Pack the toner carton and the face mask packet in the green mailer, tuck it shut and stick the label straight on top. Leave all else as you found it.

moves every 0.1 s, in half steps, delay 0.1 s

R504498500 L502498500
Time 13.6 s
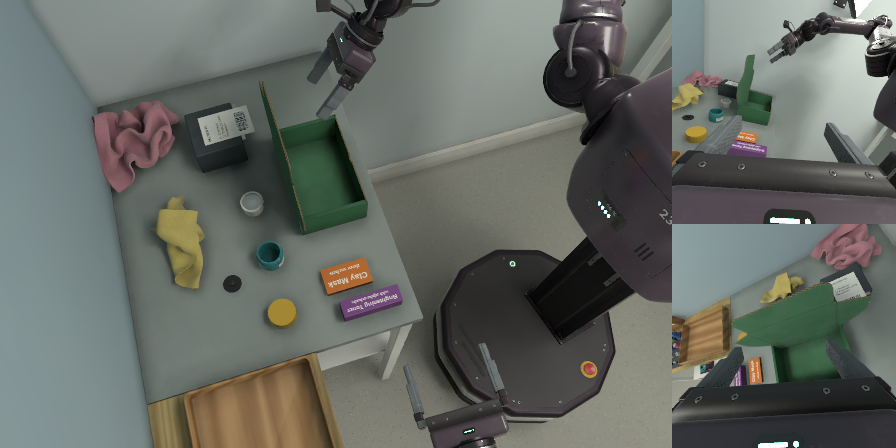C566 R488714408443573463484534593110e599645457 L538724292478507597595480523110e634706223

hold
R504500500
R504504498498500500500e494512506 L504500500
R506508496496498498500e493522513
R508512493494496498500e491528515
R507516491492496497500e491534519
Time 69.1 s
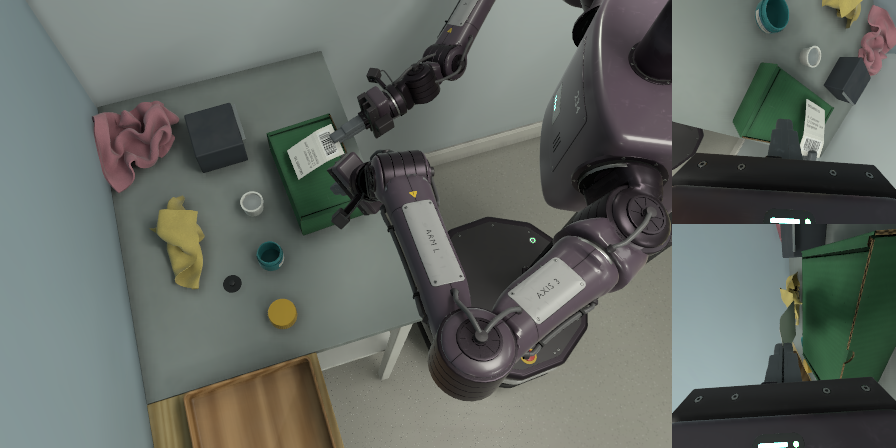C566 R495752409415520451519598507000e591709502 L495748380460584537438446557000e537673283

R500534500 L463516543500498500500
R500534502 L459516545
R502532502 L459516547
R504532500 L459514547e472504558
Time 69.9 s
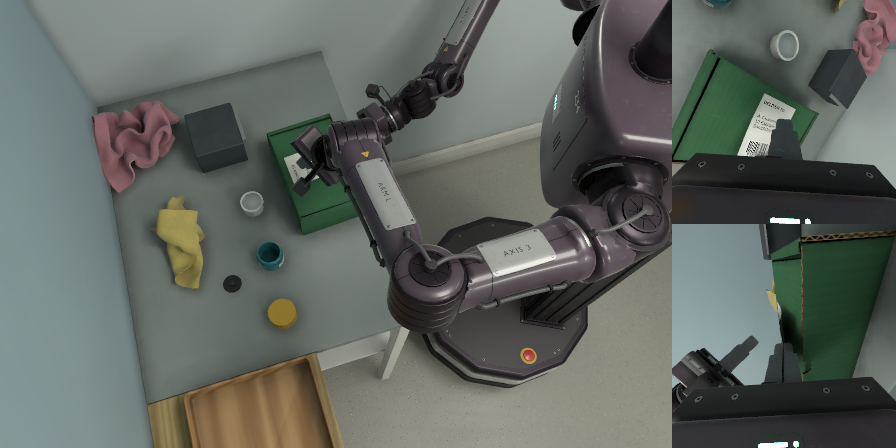C566 R495766409415520451519598507000e590715499 L477757400460584536438446557000e526676306

L491546511
L498544502
L502534498
L502524498
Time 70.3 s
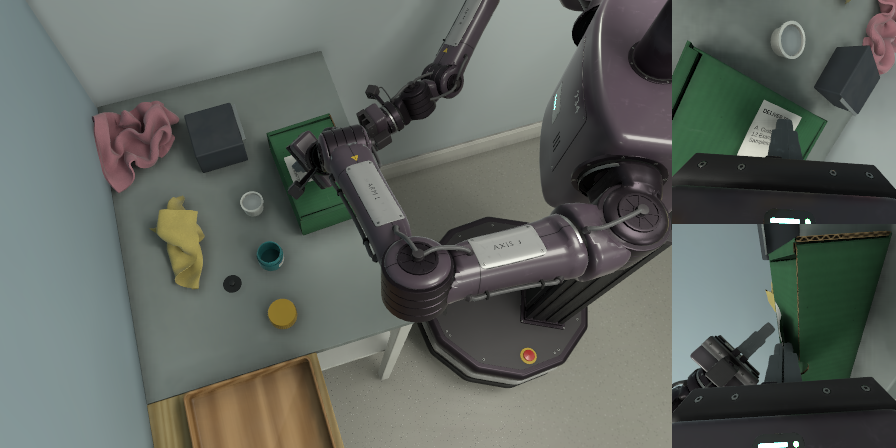C566 R495766409415520451519598507000e590715499 L476767402460584536438446556000e524682309

L502512498
hold
hold
R502500500500500500514
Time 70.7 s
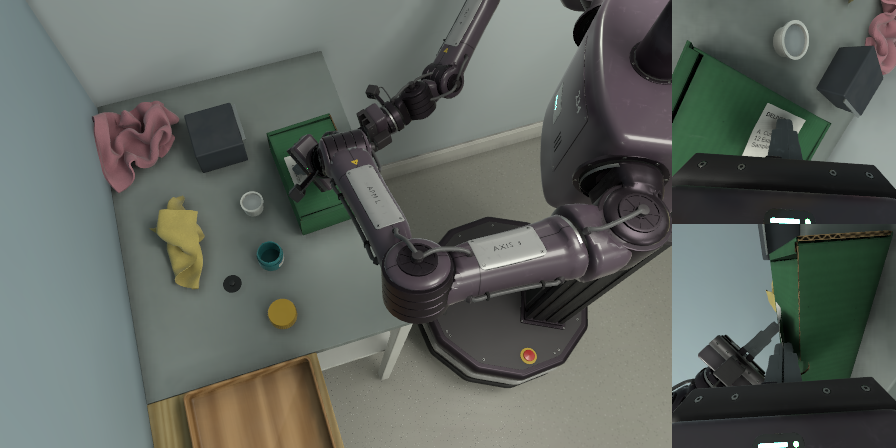C566 R495766409415520451519598507000e590716499 L476767402459584537438445556000e524682309

hold
hold
hold
hold
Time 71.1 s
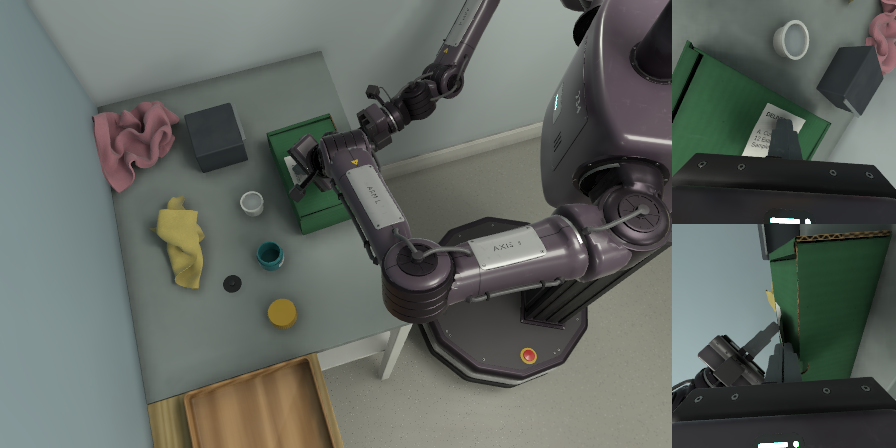C566 R495766409415520451519598507008e590716499 L476767402459584537438445556000e524682309

hold
R504506502
R517504507
R529502516
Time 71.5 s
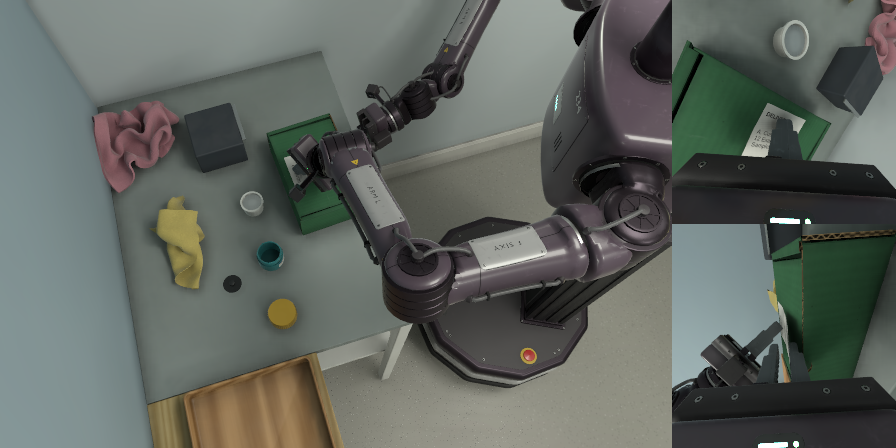C566 R496765409415519451519598507013e590715499 L476767402459584537438445556000e524682309

R540500527
R543492535 L502504500
R543482545 L506494502
R546474551e548454533 L514482503
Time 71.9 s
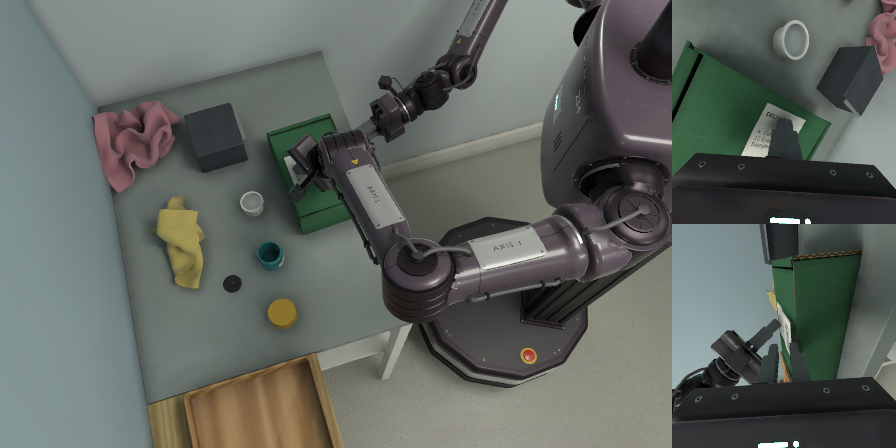C566 R504763417415520451519598507014e599710505 L476767402460584536438446556000e524682309

R546470553 L529480508
R546470551 L541488511e498494506
R541474545 L537502511e497496512
R531480536 L527514506
